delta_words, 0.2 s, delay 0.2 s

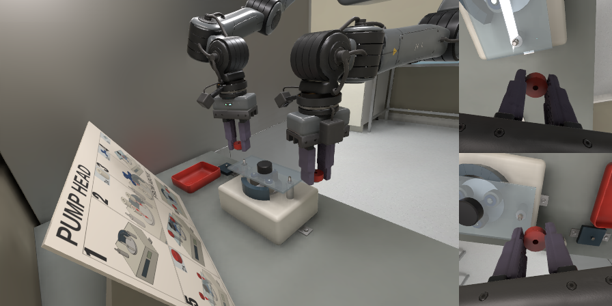R -4 227 554, 0 100 0, -86 1 51, 27. L 135 242 398, -1 100 0, 95 1 32, 26. Base. Camera 1199, -5 41 91, 99 12 0

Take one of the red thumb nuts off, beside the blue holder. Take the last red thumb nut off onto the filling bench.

R left 9 down 8 away 26 cw 47 close 8 L right 32 down 65 near 21 ccw 48 close 8
